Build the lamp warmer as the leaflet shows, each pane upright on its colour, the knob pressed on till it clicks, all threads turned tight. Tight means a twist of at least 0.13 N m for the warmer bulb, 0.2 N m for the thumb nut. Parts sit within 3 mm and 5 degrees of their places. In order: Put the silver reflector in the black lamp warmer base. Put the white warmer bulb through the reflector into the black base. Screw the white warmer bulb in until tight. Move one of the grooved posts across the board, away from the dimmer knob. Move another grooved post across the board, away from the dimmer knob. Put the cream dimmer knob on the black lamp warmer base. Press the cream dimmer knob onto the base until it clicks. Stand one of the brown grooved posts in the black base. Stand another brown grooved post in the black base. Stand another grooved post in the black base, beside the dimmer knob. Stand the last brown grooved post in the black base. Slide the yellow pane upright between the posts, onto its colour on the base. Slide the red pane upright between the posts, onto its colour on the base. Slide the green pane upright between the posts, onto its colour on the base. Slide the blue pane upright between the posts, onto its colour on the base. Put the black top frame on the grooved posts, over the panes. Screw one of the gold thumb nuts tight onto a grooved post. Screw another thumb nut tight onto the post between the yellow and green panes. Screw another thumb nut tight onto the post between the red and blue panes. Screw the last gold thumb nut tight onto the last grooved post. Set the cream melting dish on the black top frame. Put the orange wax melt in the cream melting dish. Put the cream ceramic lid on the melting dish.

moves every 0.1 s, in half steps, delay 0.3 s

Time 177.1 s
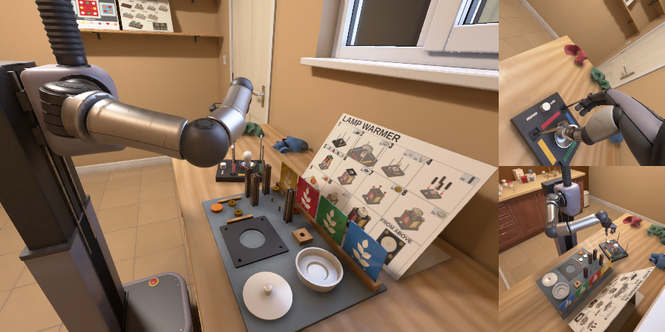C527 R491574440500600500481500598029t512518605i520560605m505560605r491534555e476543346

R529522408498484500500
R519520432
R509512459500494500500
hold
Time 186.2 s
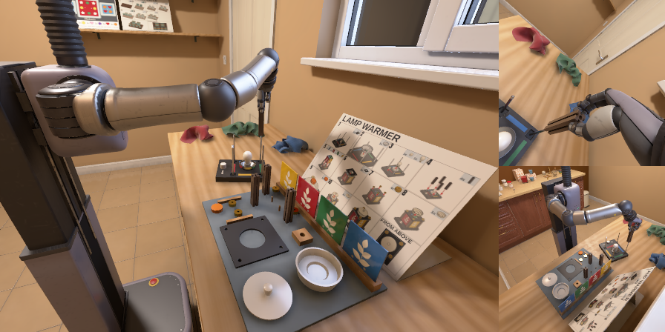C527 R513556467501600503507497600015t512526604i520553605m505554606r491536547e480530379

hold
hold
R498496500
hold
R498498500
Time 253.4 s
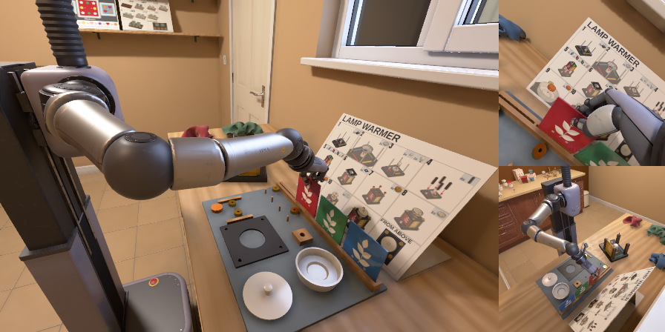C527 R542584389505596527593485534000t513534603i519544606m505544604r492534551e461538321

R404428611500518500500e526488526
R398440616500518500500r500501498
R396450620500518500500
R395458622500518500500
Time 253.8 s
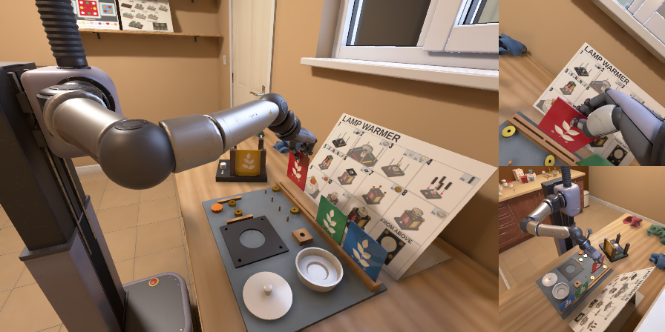C527 R532568402507596527595485528000t512534603i519544605m506544604r492534549e463535323

R395464622500520500500e557478592
R395470624500520500500r500501499e558476612
R393474624500520500500e556478628
R393478624500518500500e547472645
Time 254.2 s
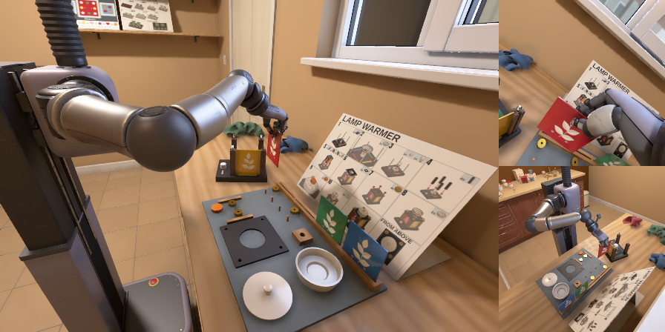C527 R516560421510596526597485518000t512534603i519544605m506544605r492535547e471531334

R396484618500518500500e535474648
R409492605500516500500e522480637
R426498584500512500500e510482612
R446504560500508500500e502476578
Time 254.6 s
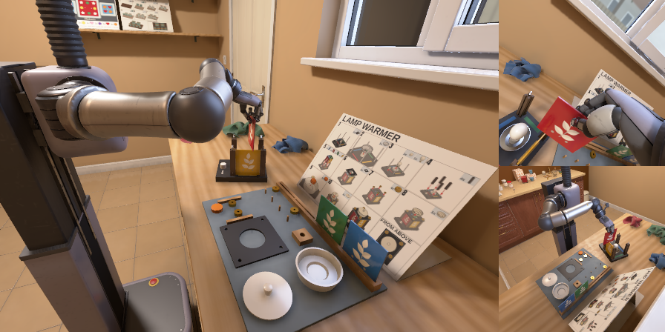C527 R499556440513596525599485507000t512534603i519544605m506544605r492536546e479527356

R467506537500506500500e498476548
R481504517e496478526
Re499490508
hold
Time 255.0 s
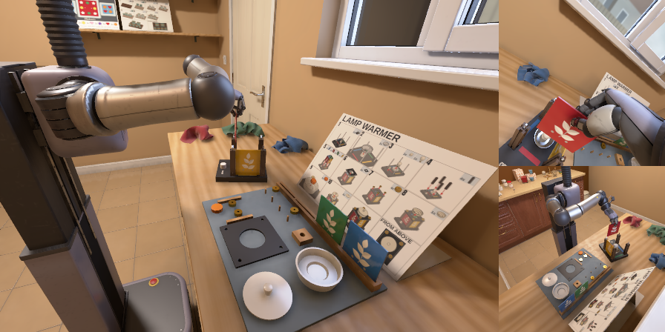C527 R488556454514596524599485500000t512534603i519544605m506544605r492536546e480524371

hold
hold
hold
R498504500502502498500
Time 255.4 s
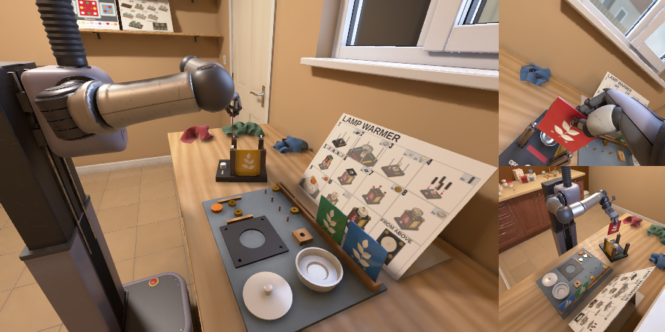C527 R486557455514596524599485499000t512534603i519544605m506544605r492536546e480522372

R500510500502506494500
R500516500504508494500
R500520502504508494500e499496508
R498522502e498490504
R498522500e498488500
hold
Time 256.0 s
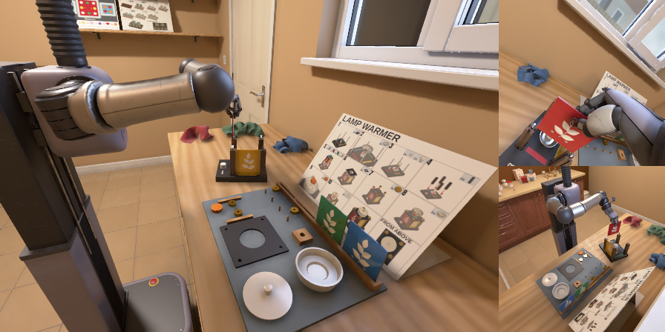C527 R487559455518595525598483495000t512534603i519544605m506544605r492536546e480523373

R498508500
hold
hold
hold
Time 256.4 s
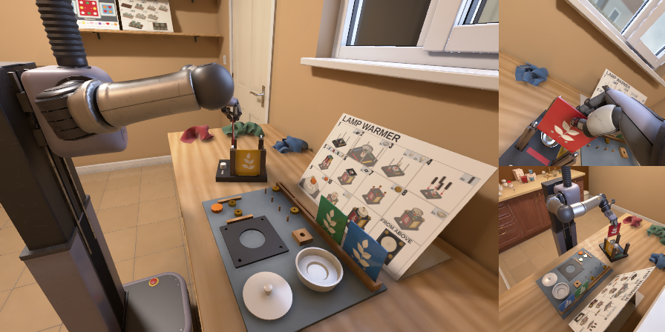C527 R487562455519595525598482494000t512534603i519544605m506544605r492536546e479522373

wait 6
R498500500
hold
hold
hold
R500500498
R500504498
R498508500
R498512500
R498514502
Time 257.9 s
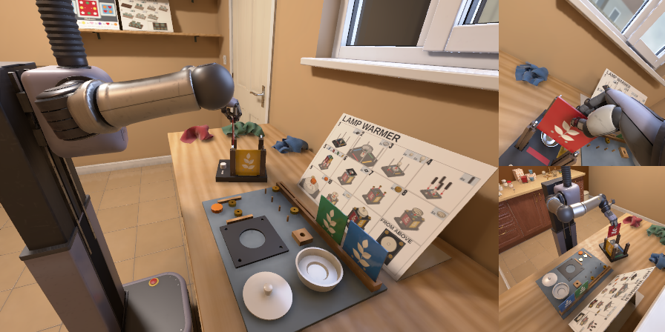C527 R487562454519595525598482494000t512534603i519544605m506544605r492536546e479522373

R498514500
hold
hold
hold
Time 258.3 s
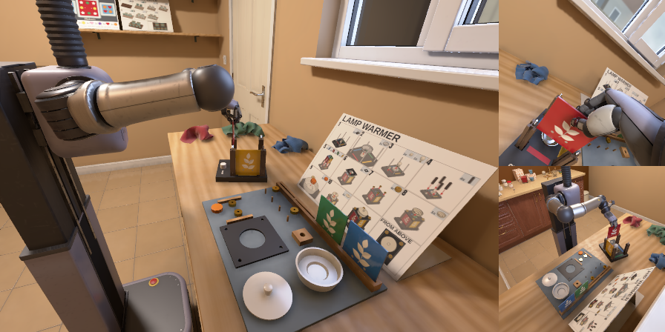C527 R487565454519595525598482494000t512534603i519544605m506544605r492536546e479523373

R498500502
R498508502500502498500
R496520502
R496534502
R496548502
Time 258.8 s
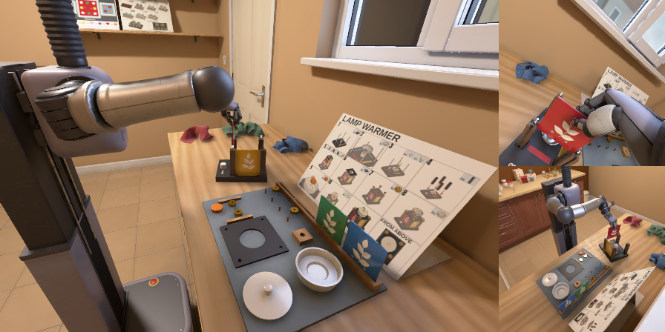C527 R487565454519595525598482494000t512534603i519544605m506544605r492536546e480523373

R496564502
R498576502t504529483i495482490e503540512
R498580502e503544510
R498576500e503540508
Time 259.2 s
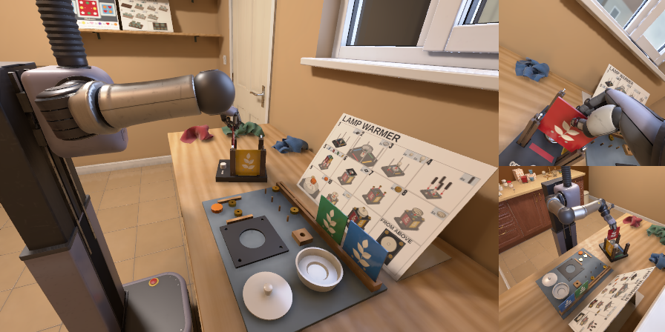C527 R487572455520595525598481493000t512534603i519544605m506544605r492536546e480526374

R498564500i494484491e501536508
R498550500
R498536500
R498522500
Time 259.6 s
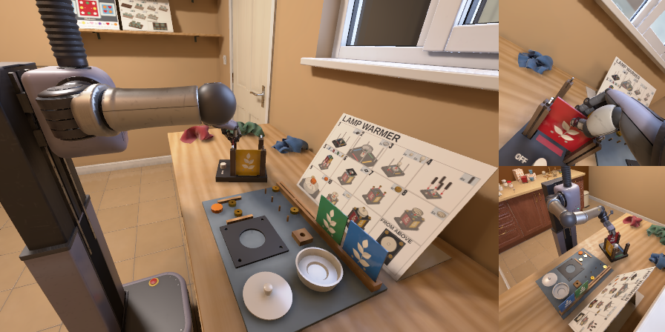C527 R487585455520595525598481493000t513534603i521543605m506544605r492536546e480532376

R498512500
hold
hold
Rt503523489i495488495m498489494
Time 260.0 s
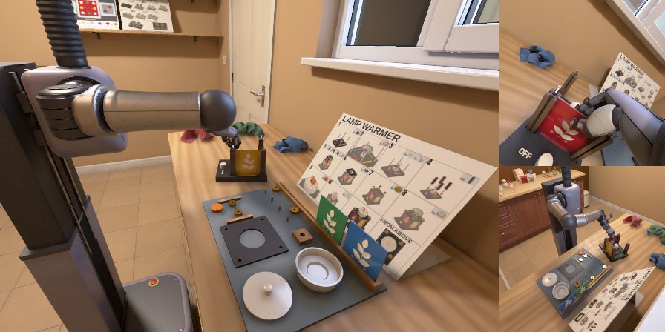C527 R487590455520595525598481493000t513534603i521543605m506544605r492536546e480535376

R498500502t501508497i498496498m499496498
Rt500499500i501500500m500501500
R498496500t500498500i503501500m500502500
R498482500t500497500i501503500m500503500
R498462500t500496500i501504500m500504500
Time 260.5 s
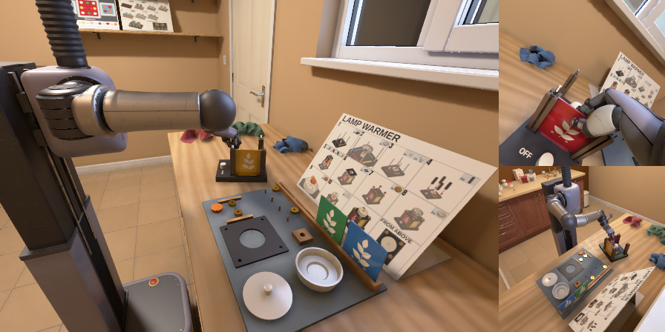C527 R487590455520595525598481493000t513534604i519544605m506545605r492536546e480535376

R505436492498498500500t500493500i500508500m499506500r500499504
R518420475496496500500t500496501i499506500r500499505e499460460
R544426439494492500500t500497501r500500505e497462410
R567446405492488501500r500499505e489470374
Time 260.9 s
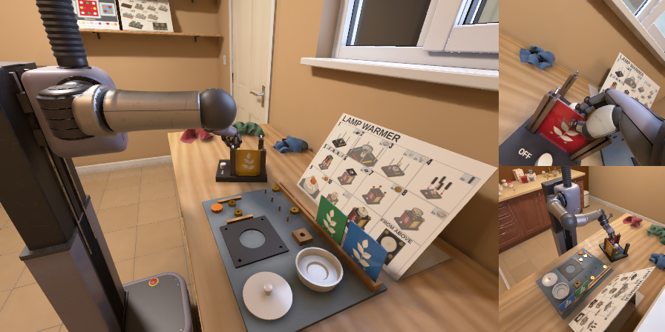C527 R487586455520595525598481494006t513530604i522548606m506549605r492536547e480532375

R587468377490486501500e477480345
R595484367490486501500r500499503e464494340
R596492365488484501500
R594498365488484501500
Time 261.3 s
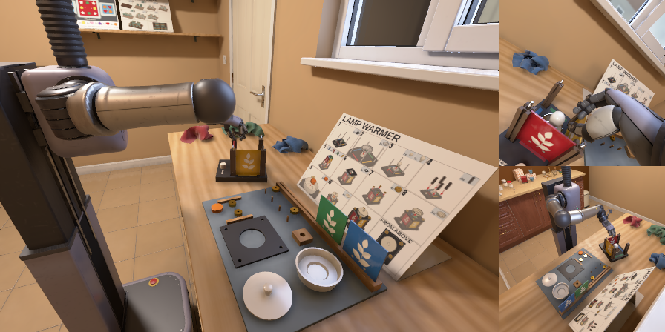C527 R494576445518596523598481499015t513525605i520553605m506553605r492534553e479527358

R596502365488484501500
R596504365490484501500
R596506365490484499500e437518412
R597508367490484499500e440520424
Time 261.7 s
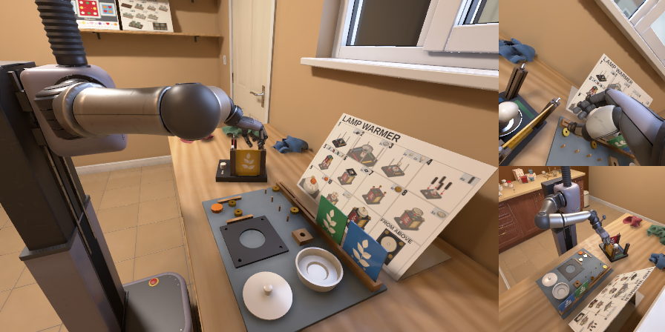C527 R510575423516597518598482509015t513525605i520553606m506553605r492534555e471527335

R597510367488484499500
R597510367488484499500
R596510365488484499500
R595512367488484499500
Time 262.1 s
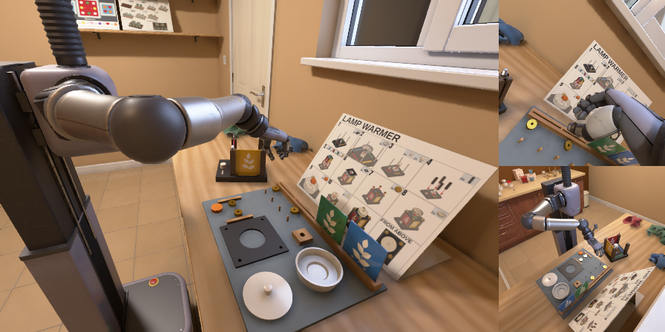C527 R525576401514598514597483518015t513525605i520553606m506553605r492534555e461529322

R587510375490486497500
R578508392492488497500
R560506415492490497500
R544506439
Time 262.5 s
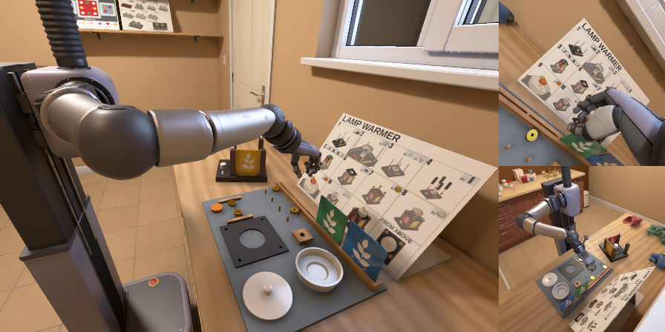C527 R541578379513599509595485528015t513525605i520553606m506553605r492534555e458530318

R525502464496494498500
R513500483498498498500
hold
hold
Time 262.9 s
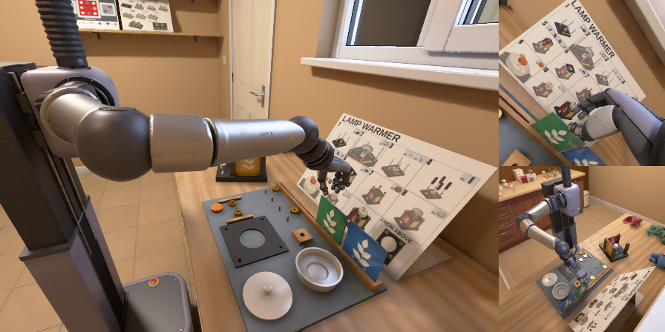C527 R551580365514599506593485533015t513525605i520553606m506553605r492534555e458530319

hold
hold
hold
R496514502
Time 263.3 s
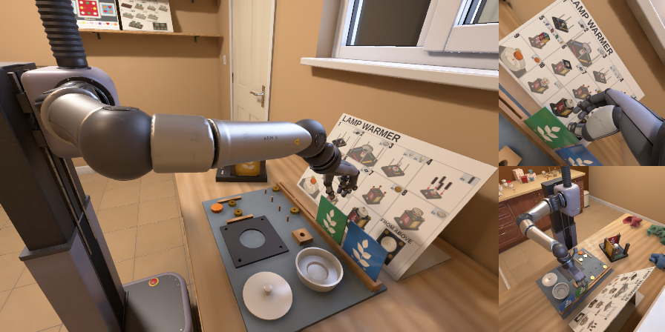C527 R552580364514599505593485534015t513525605i520553606m506553605r492534555e459530319

R496532502
R496550502
R498558502500498500500
R498554502e508518505
R498544502e506518504
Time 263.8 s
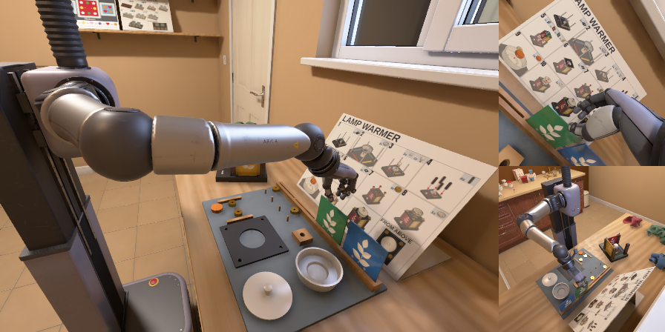C527 R552584364514599505593485534015t513525605i520553606m506553605r492534555e459531319

hold
R498512502
hold
hold
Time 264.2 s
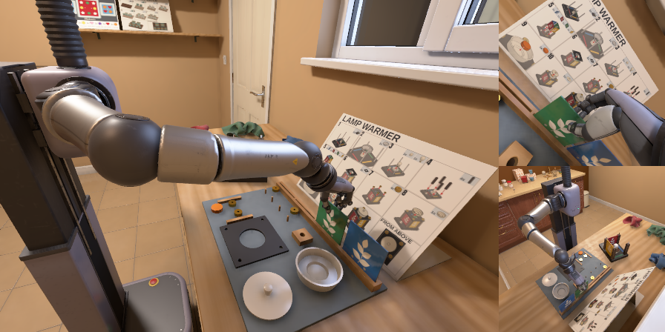C527 R552592364514599505593485535015t513525605i520553606m506553605r492534555e460534320

hold
Rt500505500i499495500m500496500
Rt500506500i499494500
Rt500506500i500494500m500495500
Rt500505500i500494500m500495500
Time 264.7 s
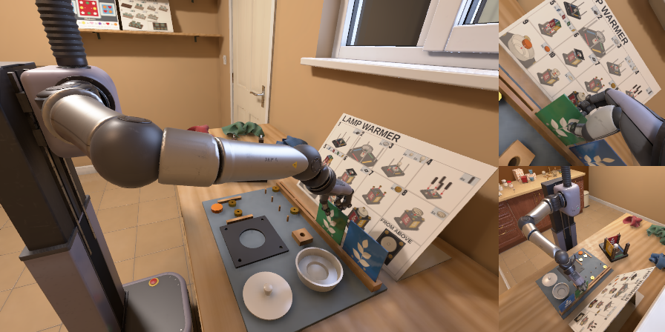C527 R552592364514599506593485535013t513526605i520552606m506552605r492534555e460534320

Rt500505500i500494500m500495500
Rt500505500m500495500
Rt501508497i499495498m499497499
Rt502521490i497489495m499492495r500500498
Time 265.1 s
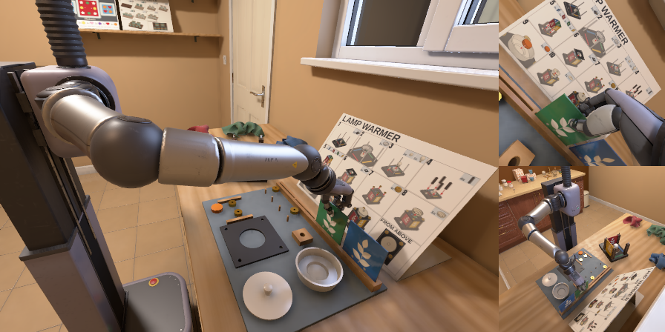C527 R552592364514599506592485535001t513532605i520545606m506546605r492534555e460534320

Rt504532481i495484492m498487491
Rt505534479i495482490m499485490r500500497
R498494502i494481491
R498478502m497485490r500500498
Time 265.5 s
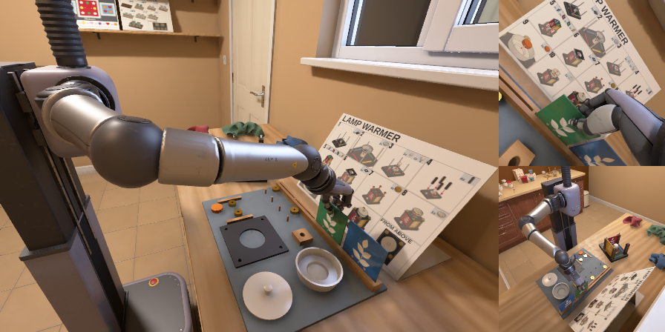C527 R552592364514599505593485535000t513534604i521544606m506544605r492534554e460534320

R496456506i494481490m499484490r500500498
R489430521500502500500r500500498
R479412544500506500500
R464406581500510500500r500500498
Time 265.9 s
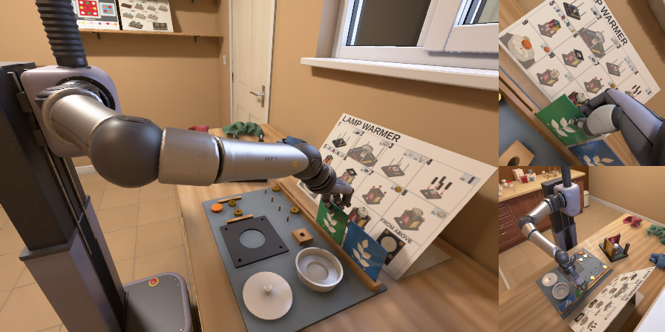C527 R552590364514599506593485535000t513535604i520544606m505544605r492534551e460533320

R450410616498514500500
R440420641498516500500e526472530
R437428651498518500500i494482491r500501498
R435436653500518500500
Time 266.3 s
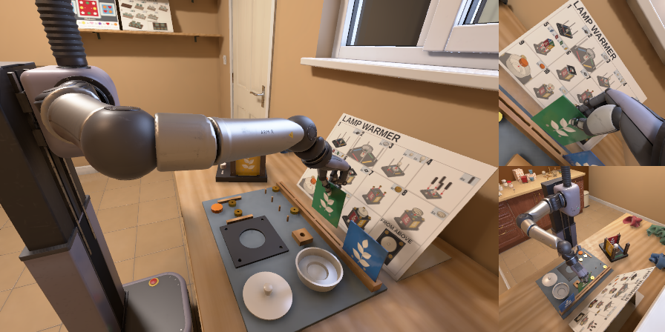C527 R548576374514599505594485531000t512535604i521543605m505544605r492534549e460529320

R433440655500518500500
R431442657500518500500
R429446660500518500500t506533480i495481490r500501500e552454610
R432452661500518500500e547456623
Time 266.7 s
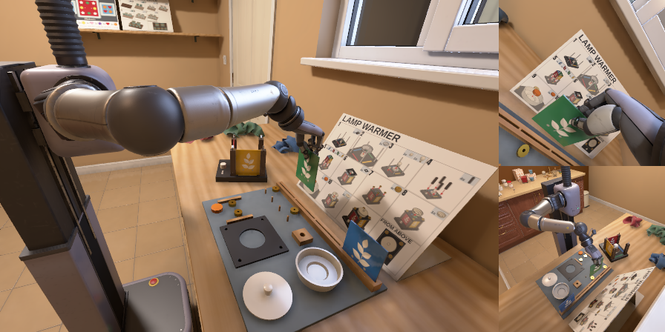C527 R538566398514599503597485522000t512535604i520544606m505544605r492535547e466523329

R430456662500518500500e540458633
R430462662500518500500e531460646
R429468660500518500500e519464655
R435482647500516498500e509476648
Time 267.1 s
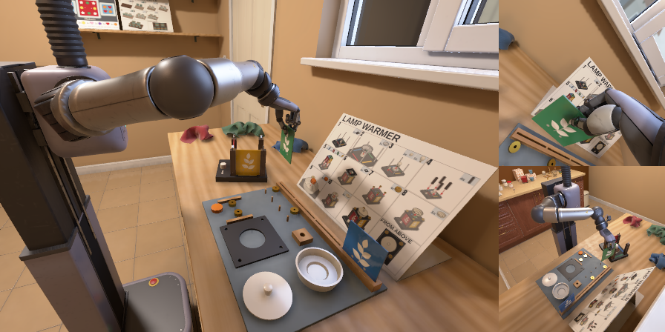C527 R527558423514599502598486512000t512535604i520543606m505544605r492536547e474516347

R445496624500514498500e502490630
R458512589500510498500
R474520556
R486518527502504500500
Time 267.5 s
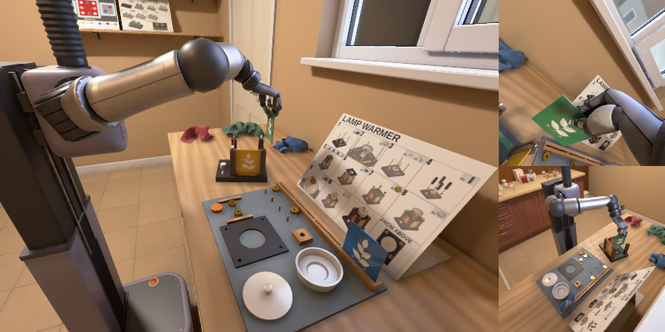C527 R517554447515599500599485502000t512535604i520543606m505544605r492536547e477511371

hold
hold
hold
hold
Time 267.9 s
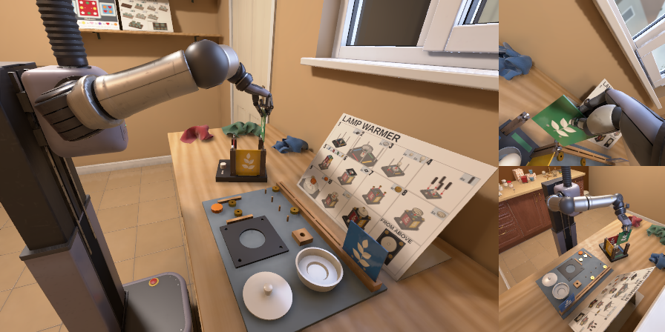C527 R514557455515599500599485499000t512535604i520543606m505544605r492536547e476512379

R496502502502502498500
R496508502502506498500
R496514502504508498500
R496520502504506498500
R498522502
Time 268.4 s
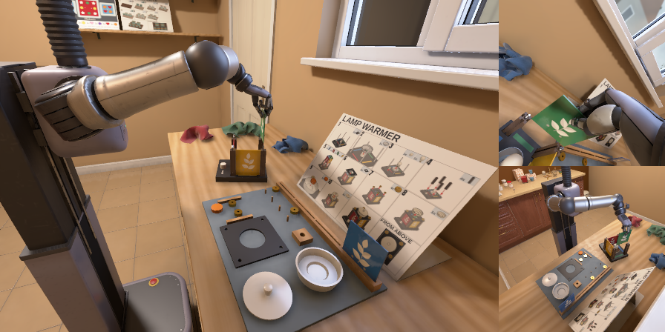C527 R514558455515599501599485498000t512535604i520543606m505544605r492536547e476513379

R498520502502502498500
hold
R498506502
hold
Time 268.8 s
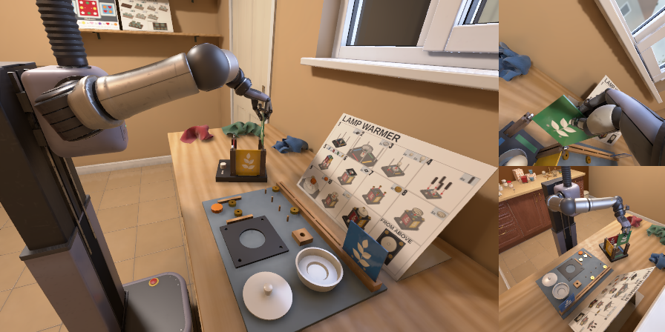C527 R514561455516599502599484495000t512535604i520543606m505544605r492536547e477514380

hold
hold
hold
R496498500
hold
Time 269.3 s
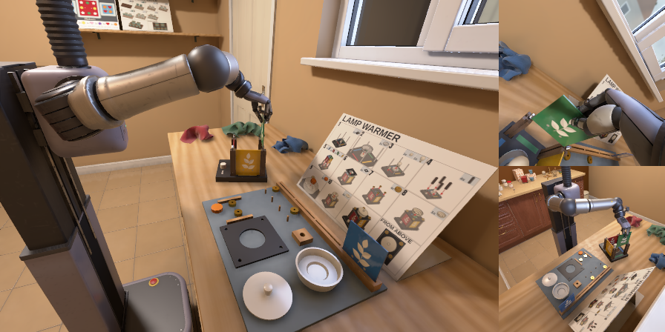C527 R514562455517599502598483494000t512535604i520543606m505544605r492536547e477514380

hold
R498498500
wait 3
R500500498
R500502496
R500508496
R498512498t507532481i495480489
R498514500
R498512500
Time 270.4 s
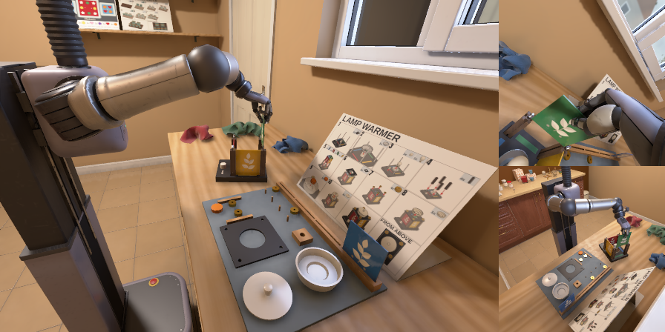C527 R514563455517599502598483494000t512535604i520543606m505544605r492536547e477514379

hold
hold
hold
hold
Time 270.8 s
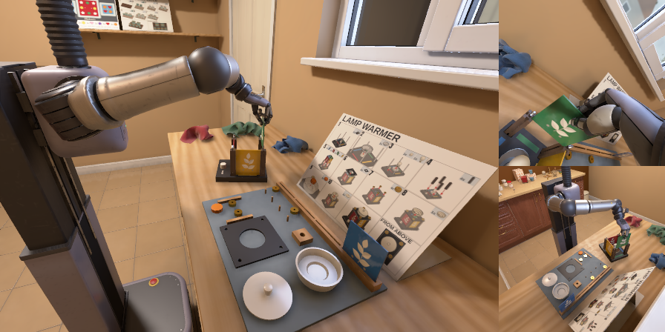C527 R514565455517599502598483494000t512535604i519543606m505544605r492536547e477515379

R498508502
R498518502498498500500e504516502
R496536502
R496548502
R496564502
R498574502
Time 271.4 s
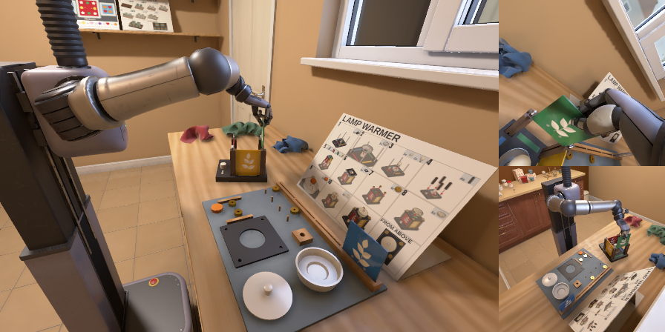C527 R514567455517599502598483495000t512535604i519543606m505544605r492536547e478517380

R498578502
R498574500e505538512
R498564500e505536508
R498550500e504534504
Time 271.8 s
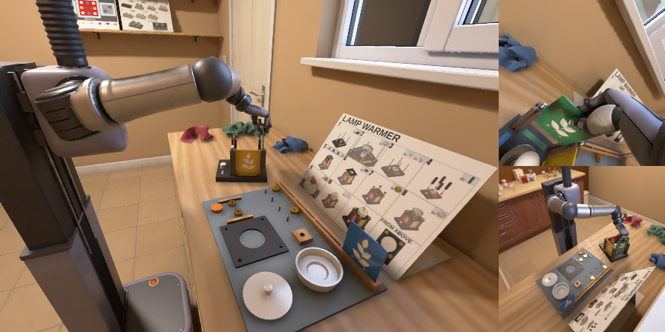C527 R514577455517599501599484495000t512535604i519543606m505544605r492536547e478522381

R498536500e502522504
R496524500
hold
hold
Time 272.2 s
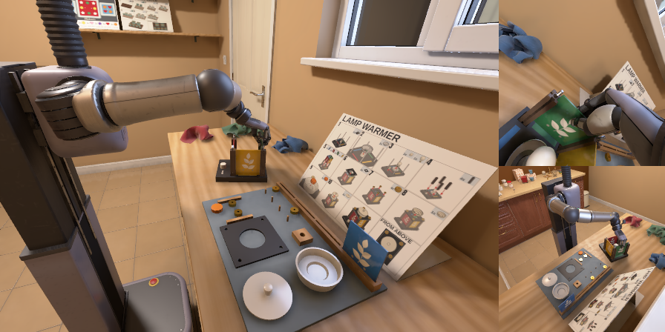C527 R514587455516599501599484495000t512535604i519543606m505544605r492536547e479527382

R498500500
hold
hold
R498498500t503518493i498490496m500491496
